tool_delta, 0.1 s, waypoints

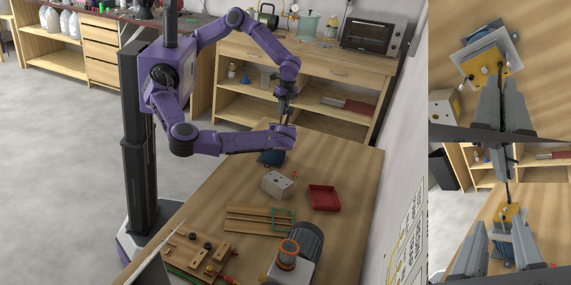R 297 667 1205, 13 31 94, 99 0 -14, 29. L 341 694 1391, 0 100 1, 91 0 40, 8. Base. Camera 934, 3 53 85, 100 -6 0

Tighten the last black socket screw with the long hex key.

R501500500 L500500502500500500492 B501500500
